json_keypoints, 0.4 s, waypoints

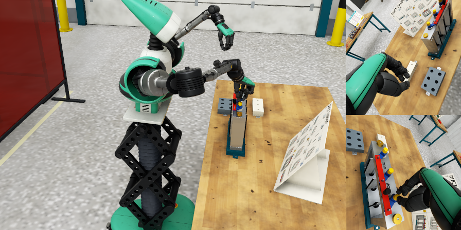R 418 -22 270, 0 1 -100, 64 77 0, 4, tips 16 37 124, 24 54 127, 6 58 126, -10 41 65, -22 40 59. L 315 429 358, -1 0 -100, -82 58 1, 4, tips 15 -38 124, 24 -56 125, 6 -57 125, -10 -41 66, -21 -39 59. Base. Camera 359 -1555 1012, -15 86 -49, 99 17 0
{"right": {"points": [417.8, -22.8, 389.7, 409.7, -31.2, 269.7, 425.3, -12.7, 269.8], "thumb": [15.5, 36.5, 124.3], "index": [23.5, 53.7, 126.6], "middle": [6.1, 57.6, 125.8], "ring": [-9.9, 40.8, 65.1], "little": [-21.7, 39.8, 58.9]}, "left": {"points": [316.1, 429.1, 477.8, 305.2, 435.7, 357.9, 324.5, 422.0, 357.7], "thumb": [14.7, -37.6, 124.1], "index": [23.5, -55.9, 125.0], "middle": [6.1, -56.6, 125.3], "ring": [-9.6, -40.5, 66.3], "little": [-21.3, -38.7, 59.4]}, "base": [0.0, 0.0, 0.000]}

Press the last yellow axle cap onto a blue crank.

{"right": {"points": [417.8, -23.6, 391.5, 409.7, -32.0, 271.4, 425.4, -13.2, 271.5], "thumb": [15.5, 37.5, 124.5], "index": [24.0, 56.5, 125.5], "middle": [6.4, 56.7, 125.0], "ring": [-9.9, 39.8, 66.1], "little": [-20.9, 39.0, 59.3]}, "left": {"points": [316.4, 429.0, 477.2, 305.5, 435.7, 357.3, 324.9, 422.0, 357.2], "index": [23.5, -55.6, 125.0], "ring": [-9.7, -40.6, 66.4], "little": [-21.4, -39.1, 59.6]}}
